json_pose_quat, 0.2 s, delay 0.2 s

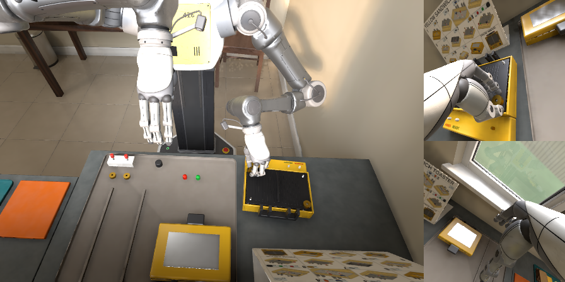R 562 38 442, 0 0 -100, 100 0 0, 104, tips 9 -10 133, 25 112 135, 7 113 135, -11 113 131. L 440 272 67, 0 1 -100, -90 -43 0, 19, tips 15 -30 135, 26 -66 136, 6 -64 136, -10 -43 71. Base. Camera 949 150 836, -64 -3 -77, -4 100 0
{"right": {"position": [0.562, 0.038, 0.442], "rotation": [0.000, -0.707, -0.707, 0.002], "gripper": 0.104, "thumb": [0.009, -0.010, 0.133], "index": [0.025, 0.112, 0.135], "middle": [0.007, 0.113, 0.135], "ring": [-0.011, 0.113, 0.131]}, "left": {"position": [0.440, 0.272, 0.067], "rotation": [0.003, -0.846, 0.533, 0.001], "gripper": 0.019, "thumb": [0.015, -0.030, 0.135], "index": [0.026, -0.066, 0.136], "middle": [0.006, -0.064, 0.136], "ring": [-0.010, -0.043, 0.071]}, "base": [0.000, 0.000, 0.000]}

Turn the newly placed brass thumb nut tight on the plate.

{"right": {"position": [0.561, 0.038, 0.443], "rotation": [0.000, -0.707, -0.707, 0.001]}, "left": {"position": [0.439, 0.271, 0.066], "rotation": [0.002, -0.838, 0.546, 0.001], "gripper": 0.000, "thumb": [0.019, -0.061, 0.123], "index": [0.023, -0.048, 0.130], "middle": [0.006, -0.052, 0.128], "ring": [-0.010, -0.044, 0.067]}}
